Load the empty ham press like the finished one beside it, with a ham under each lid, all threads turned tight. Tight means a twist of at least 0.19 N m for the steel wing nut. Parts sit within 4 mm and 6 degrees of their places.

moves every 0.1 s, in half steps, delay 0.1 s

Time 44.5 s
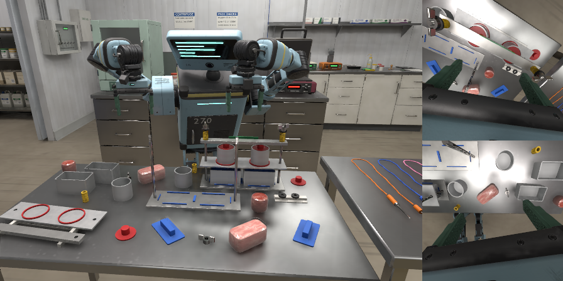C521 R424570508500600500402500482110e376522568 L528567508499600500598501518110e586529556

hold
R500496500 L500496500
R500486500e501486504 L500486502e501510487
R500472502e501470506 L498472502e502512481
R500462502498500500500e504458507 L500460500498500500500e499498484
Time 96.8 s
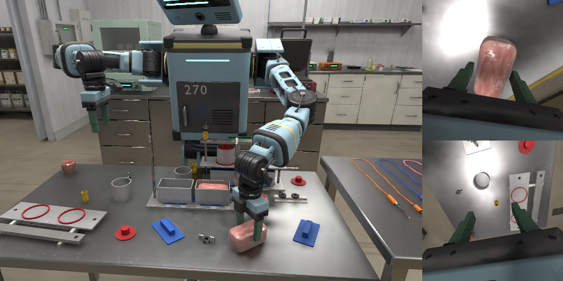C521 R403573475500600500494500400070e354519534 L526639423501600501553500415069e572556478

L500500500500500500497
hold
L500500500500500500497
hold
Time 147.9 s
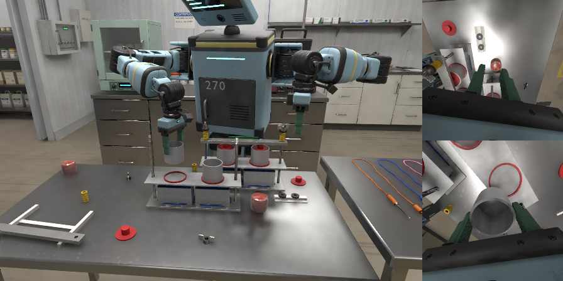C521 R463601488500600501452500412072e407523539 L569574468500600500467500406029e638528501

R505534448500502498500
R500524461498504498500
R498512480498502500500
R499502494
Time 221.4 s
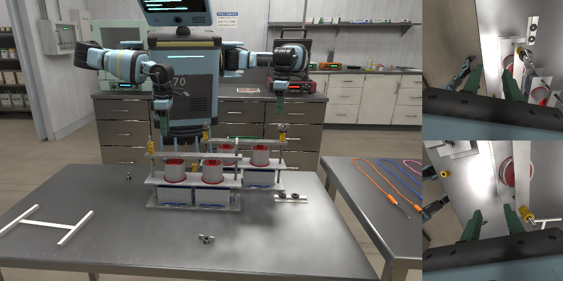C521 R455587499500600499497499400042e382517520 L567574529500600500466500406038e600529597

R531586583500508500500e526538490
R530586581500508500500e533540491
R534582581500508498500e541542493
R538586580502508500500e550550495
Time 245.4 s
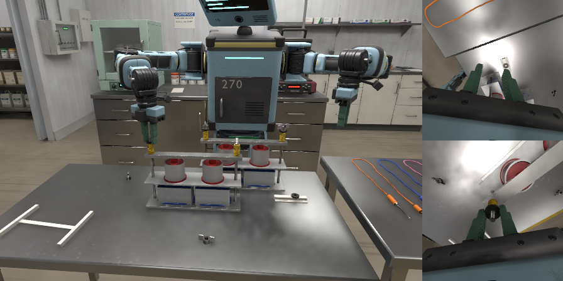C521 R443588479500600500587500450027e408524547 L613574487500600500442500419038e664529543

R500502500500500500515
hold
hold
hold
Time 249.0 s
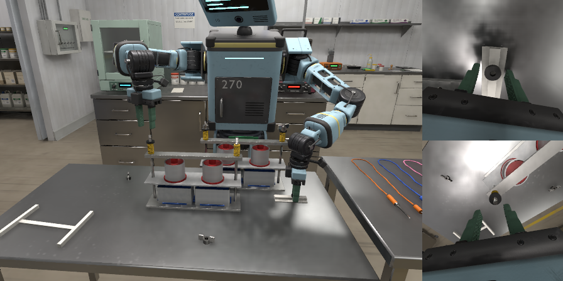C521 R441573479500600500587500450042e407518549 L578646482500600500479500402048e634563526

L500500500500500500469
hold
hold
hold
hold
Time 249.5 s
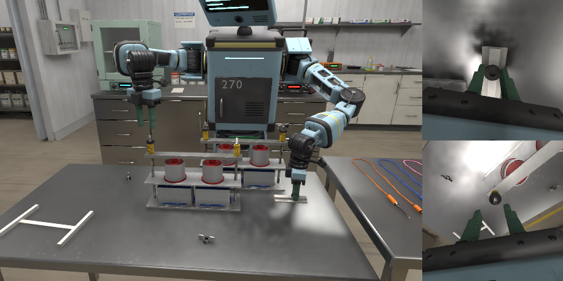C521 R441573479500600500587500450042e407518549 L578646482500600500479500402029e634563526

hold
L500470500
L498436498
L490408494
L482394492e507450484
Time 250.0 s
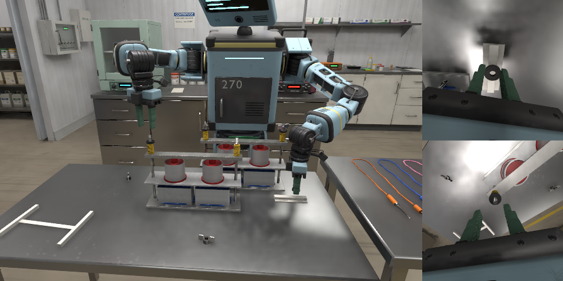C521 R441573479500600500587500450042e407518549 L578636482500600499479499402029e636560526

L470388486e493446477
L457392483e476452473
L440402480
L427410477
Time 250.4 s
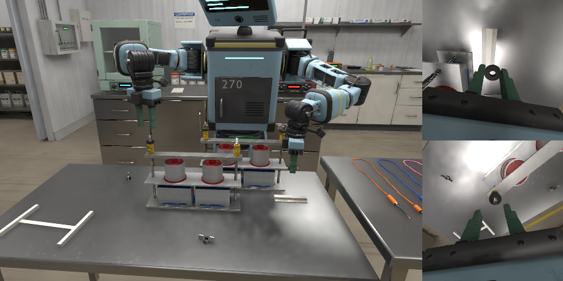C521 R441573479500600500587500450042e408518549 L570613479500600499479499402029e635549521

L418414481500498500500
L410418489
L405424494500496500500
L401428495500496500500e410460475
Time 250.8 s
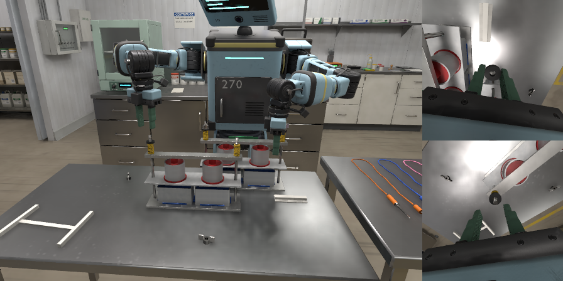C521 R441574479500600500587500450042e408518549 L551594475500600500480500402029e620542514

L399434496500496500500e404458480
L399440496500496500500e403462488
L416460498
L436482500
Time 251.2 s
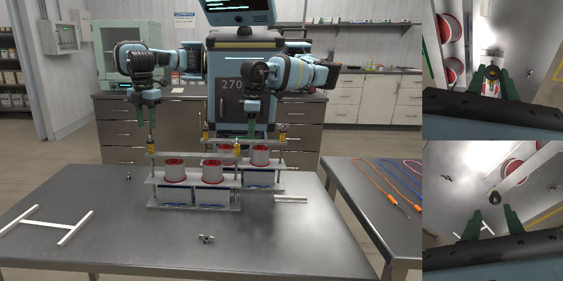C521 R441574479500600500587500450042e407518549 L529580474500600500483500401029e599533510

L455498500
L467504501
L482506502
hold
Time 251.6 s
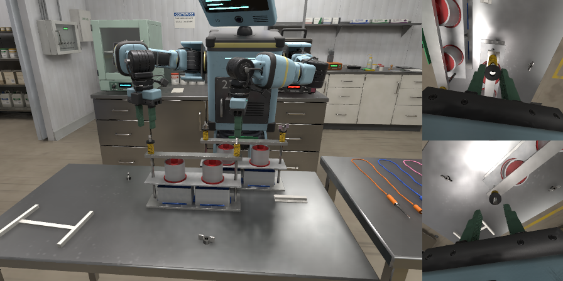C521 R441573479500600500587500450042e407518549 L520580475500600500483500401029e588532510

hold
hold
L500502500
L500506500
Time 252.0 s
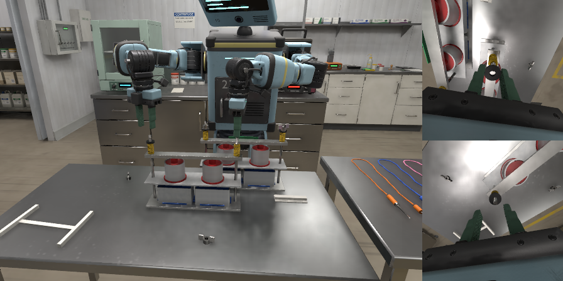C521 R441573479500600500587500450042e407518549 L520580475500600500483500401029e587532510

L500510498500500498500
L502512498
L500512500
L500512500
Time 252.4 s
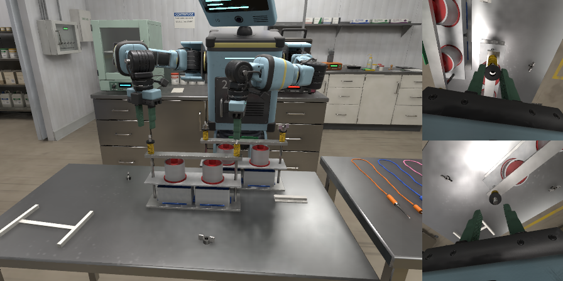C521 R441574479500600500587500450042e407518549 L520582474501600500483500401029e587533510

L500512500
L500512500
L500512502
L500496500
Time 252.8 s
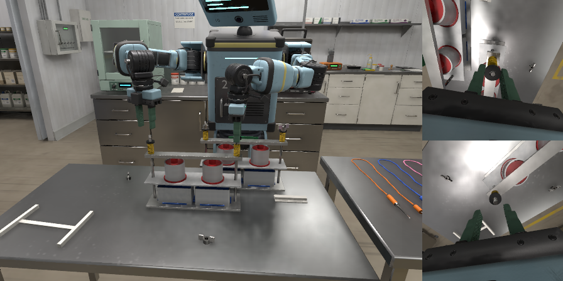C521 R441574479500600500587500450042e407518549 L520585474501600500483500401029e587534510

hold
hold
hold
L500500500
hold
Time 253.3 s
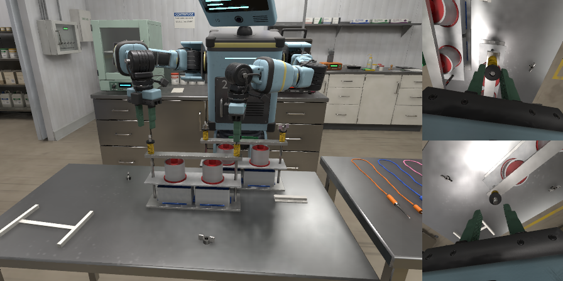C521 R441574479500600500587500450042e407518549 L520584474501600500483500401029e587534510

hold
L500500500
L498504500
L498508500
L500512500
L500512500
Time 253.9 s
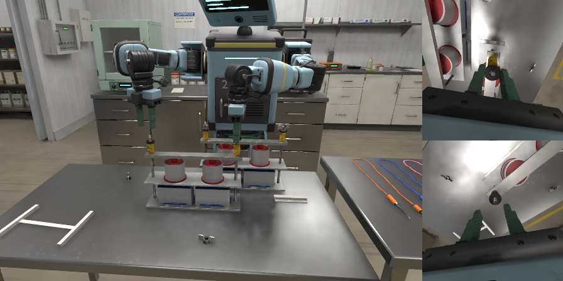C521 R441573479500600500587500450042e407518549 L520585474501600500483500401029e587535510

L500510500
L500510500
L500512500
L500512500
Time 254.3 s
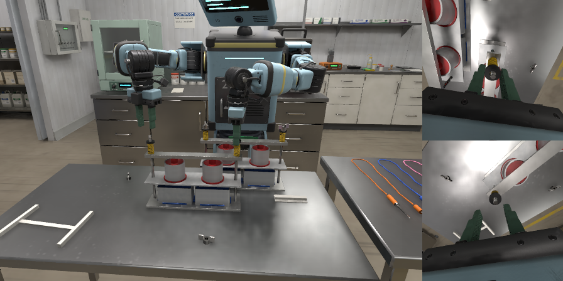C521 R441573479500600500587500450042e407518549 L520587474501600500483500401029e587536510

L500512500
L500510500
L500506500
L500502500
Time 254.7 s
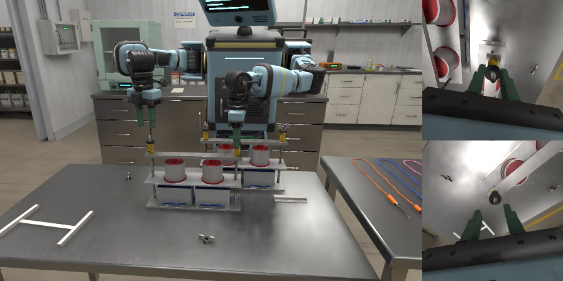C521 R441573479500600500587500450042e407518549 L520590474501600500483500401029e587537511

hold
hold
L500502500502500500513
hold
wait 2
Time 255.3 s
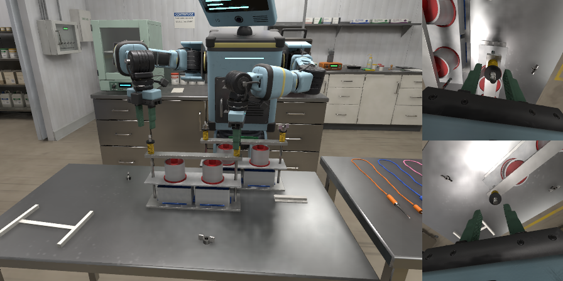C521 R441574479500600500587500450042e407518549 L520590474501600501483501401042e587538511

R500498500 L500482500
R498494502500502500500 L500456500498500500500
R495492505500506500500 L502442500
R492496510500510500500 L506446501
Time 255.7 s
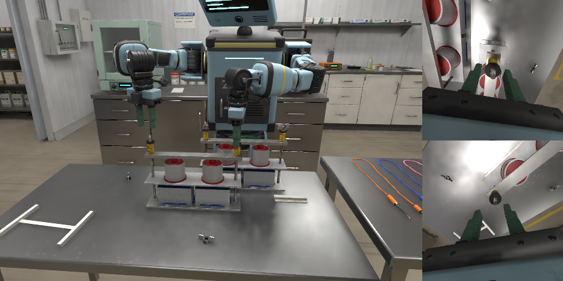C521 R441573480500600500587500450042e407518549 L520586474501600500483500401042e587535510

R480504523500522500500 L513458501
R465512538500542500500 L520474500
R457520548500554500500 L542488497
R457530548500556500500 L575496496e573498498
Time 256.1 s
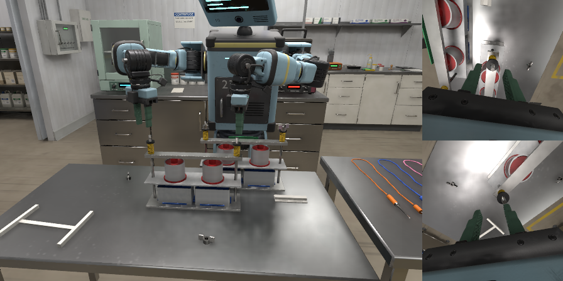C521 R436574484500600500576500435042e403519554 L522576474501600500483500401042e589531510

R462540543500556500500 L603498492e597498501
R467548538502558500500 L613496492e602500508
R469558535502560500500 L615498493
R468562534500560500500 L615496493502500502500
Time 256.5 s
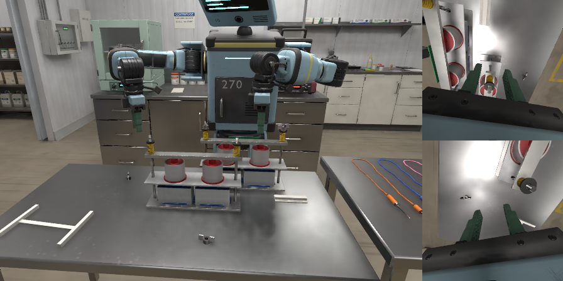C521 R428582494500600500541500409042e397523564 L542575473501600500483500401042e608531510

R471566535500560500500 L615498493
R473566535500560500500e486514532 L615500493
R472564533500560500500 L615500493
R472564533500560500500 L617500493
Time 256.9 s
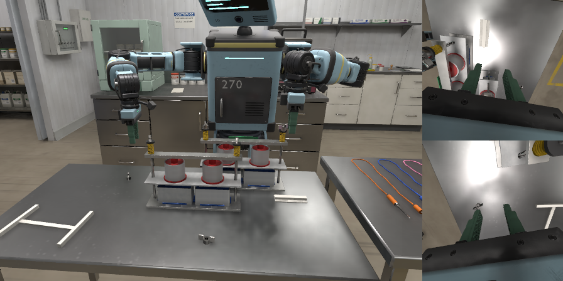C521 R422596502500600500497500400042e393527572 L568575471500600500483500401042e629532516

R473566535500560500500 L615498493e573494541
R472566533500560500500 L613498494e567492543
R472566533500562500500 L607498493e558494541
R472568533500562500500 L593502494
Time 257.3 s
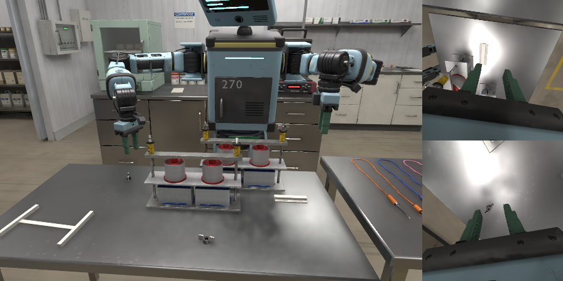C521 R415610509500600500453500412042e391531578 L593574470500600500483500401042e645532525

R472566533500560500500 L574498494
R472564533500560500500 L553498497
R474562530500556500500 L532500497
R477554526500548500500 L512500499
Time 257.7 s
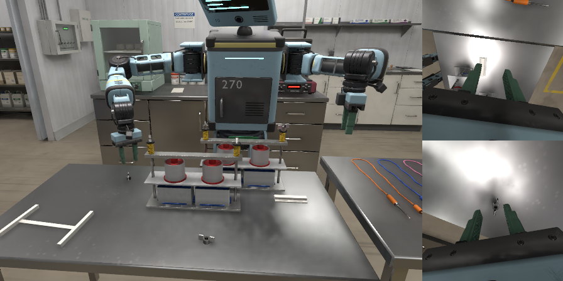C521 R409625516500600500418500442042e390535582 L610574469500600500483500401042e653532531

R482542520500540500500
R487532515500530500500 L500500500
R494520510500516500500
R497508505500506500500
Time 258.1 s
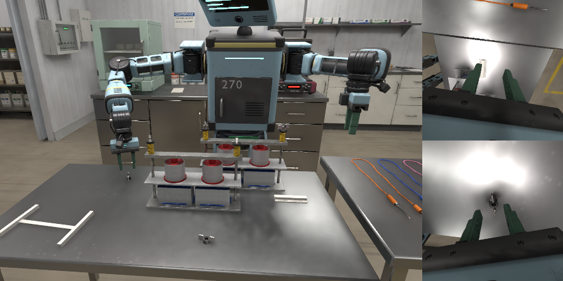C521 R405635521500600500405500470042e390537583 L612574469500600500483500401042e654532532

hold
hold
hold
R500508498
R502518498500498502500
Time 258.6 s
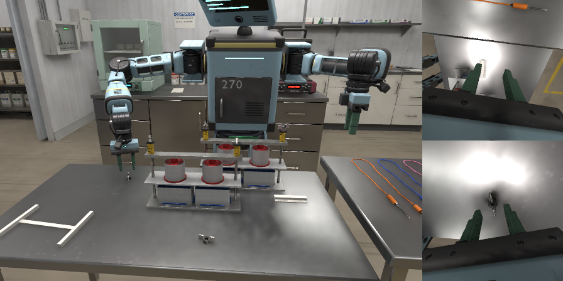C521 R405636521500600500404500473042e390537583 L612574469500600500483500401042e653532532

R502528500e506504480
R500532500e506504480
R500530498
R500530502
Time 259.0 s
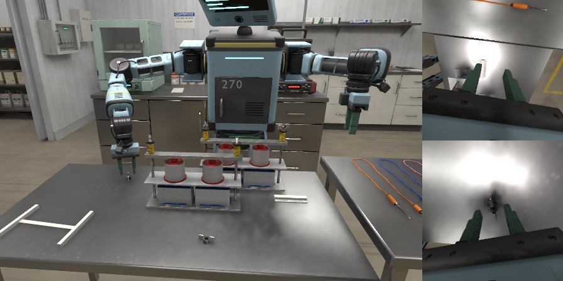C521 R405641521500600500404500472042e391538580 L612574469500600500483500401042e653531532

R500520500
R500514500
hold
R500502500
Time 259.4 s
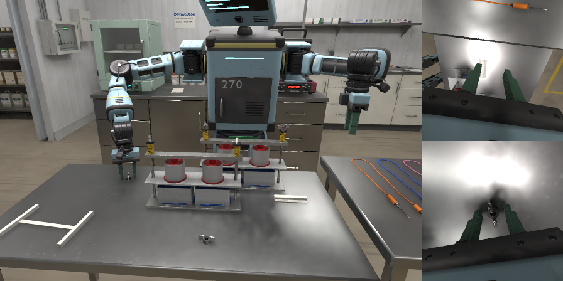C521 R405646521500600500404500472042e392540577 L612574469500600500483500401042e653532532

R500500500500500500460
R498500500500500500460
R500500500500500500467
R500500500
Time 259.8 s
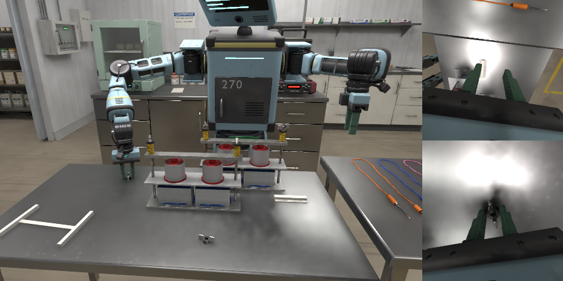C521 R405646521500600500404500472021e392540577 L612574469500600500483500401042e653532532

hold
hold
R500470500
R503436497
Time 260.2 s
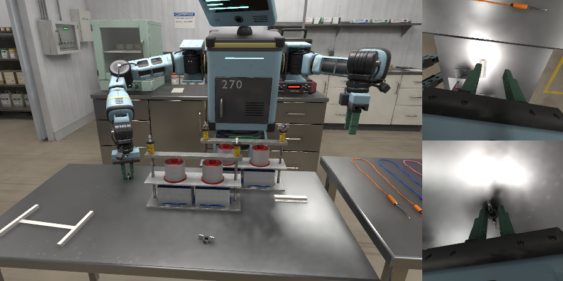C521 R405646521500600500404500472021e392540577 L612574469500600501483501401042e653532532

R508406492
R514392489
R520390477
R528394467502498500500
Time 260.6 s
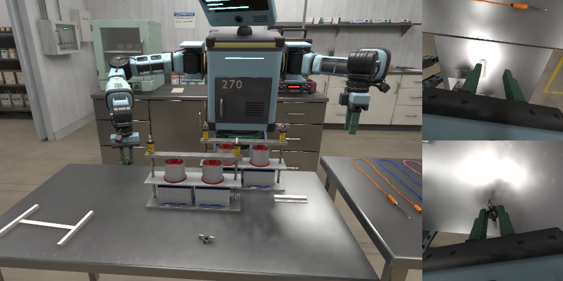C521 R407625519500600500404499472021e390535585 L612574469500600500483500401042e653532532

R539398455502496500500e505476474
R548402447e509474457
R553406441500498500500e515474446
R556412439500496500500
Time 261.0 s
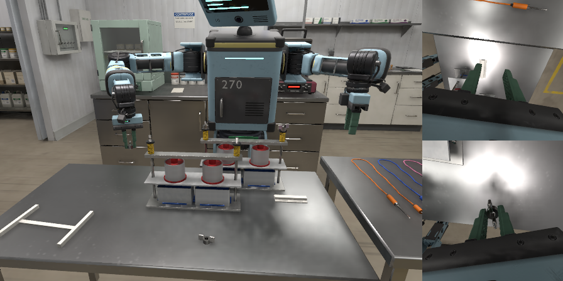C521 R416603509500600500405500470021e390530581 L612574469500600501483501401042e653532531

R557414432
R561420431500498500500
R564426429500496500500
R562436429500496500500
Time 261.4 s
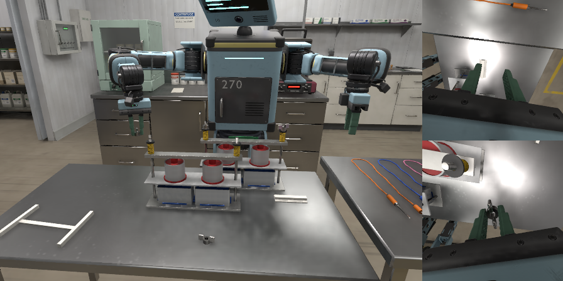C521 R429584494500600500405500468021e396524566 L612574469500600501483501401042e653532532

R556460439e545474433
R549480450500498500500
R537496461
R525504472
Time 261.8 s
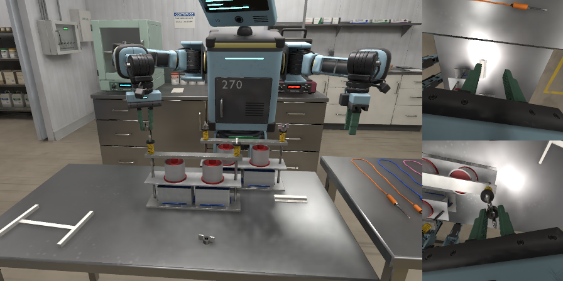C521 R441577482500600501406500466021e405519551 L612574469500600501483501401042e653532531

R513506485
hold
L500500500
hold
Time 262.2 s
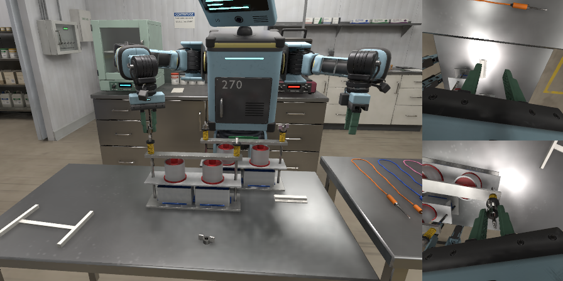C521 R443577479500600501406500466021e409519547 L612574469500600500483500401042e654532531

hold
R498506500
R498510502498500498500
R498512502
R500510500
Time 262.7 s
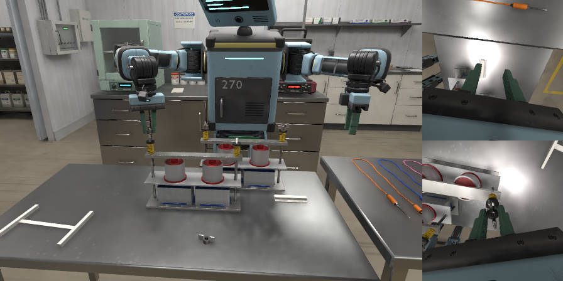C521 R443579479501600499406500466021e408520548 L612574469500600501483501401042e653532531

R500510500
R500512500
R500512500
R500512500
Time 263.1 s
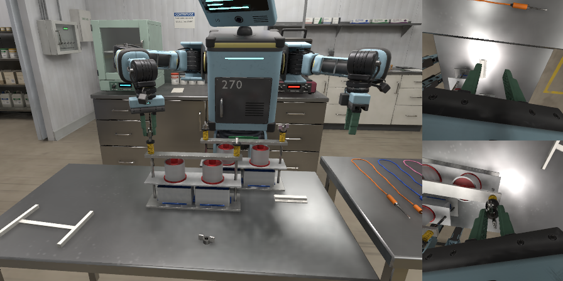C521 R443581479501600499406500466021e408521548 L612574469500600500483500401042e653532531

R500510500
R500510500
R500512500
R500512500
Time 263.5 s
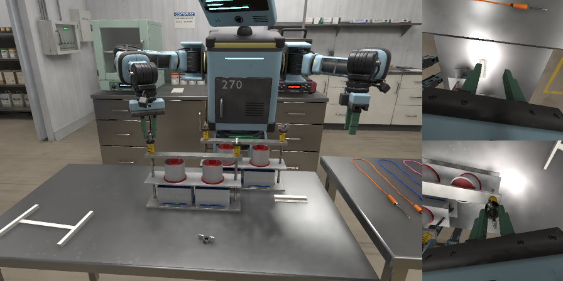C521 R443584479501600499406500466021e408522548 L612574469500600500483500401042e653532531

R500500500
hold
hold
hold
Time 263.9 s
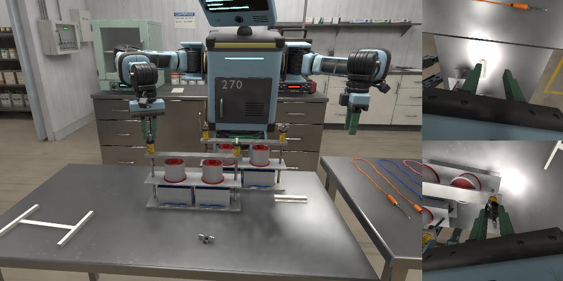C521 R443584479501600499406500466021e408522548 L612575469500600501483501401042e653532531

hold
hold
R500500500500546500500
R500500500500592500500
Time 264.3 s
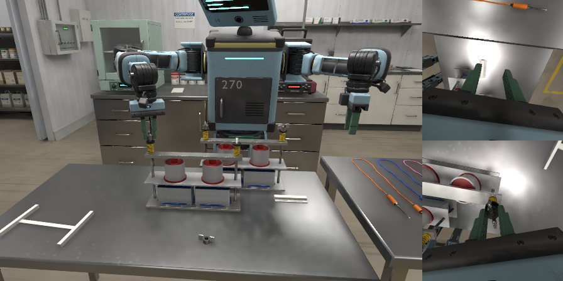C521 R443584479501600499405500470021e408522548 L612574469500600500483500401042e653532531

R500500500500610500500e502494500
R500500500500610500500
R500500500500610500500
R500500500500612500500e502494498
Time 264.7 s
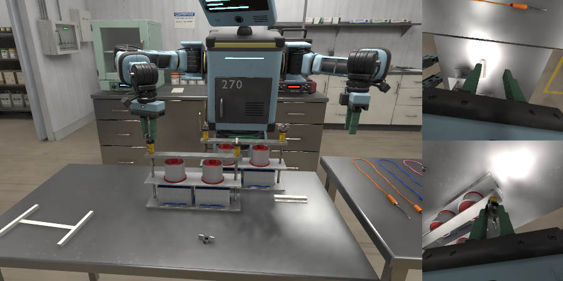C521 R443584479500600499418500558021e408522548 L612574469500600500483500401042e653532532

R500500500500612500500
R500500500500612500500
R500500500500610500500e502496500
R500500500500604500535
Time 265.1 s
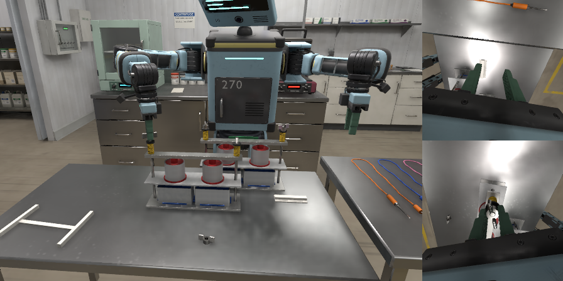C521 R443584479500600500478500598021e408521548 L612574469500600500483500401042e653532531

R500500500500566500500
hold
hold
R500500500500500500500
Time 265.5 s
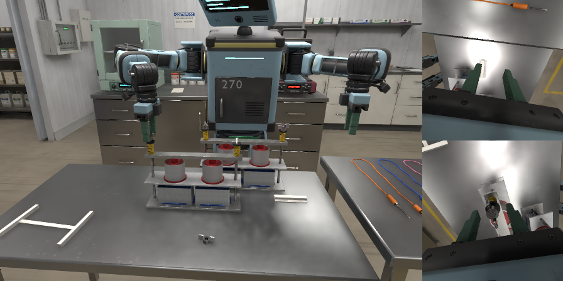C521 R443584479500600500517500599056e408521547 L612574469500600501483501401042e653532532

hold
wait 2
R525490472500482500500
R543480445500462500500
R529486434500454500500
